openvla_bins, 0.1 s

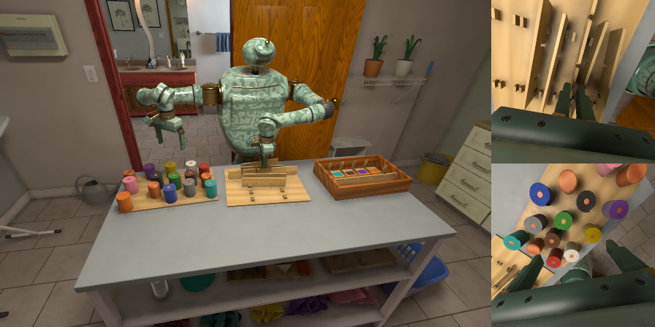R -319 -84 986, -3 84 54, -90 -26 35, 110. L 90 1 1105, -2 85 53, -15 -53 84, 11. Base. Camera 1492, 2 -85 -53

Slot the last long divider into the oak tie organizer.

128 128 128 128 128 128 255 128 127 129 128 128 127 26 128 128 128
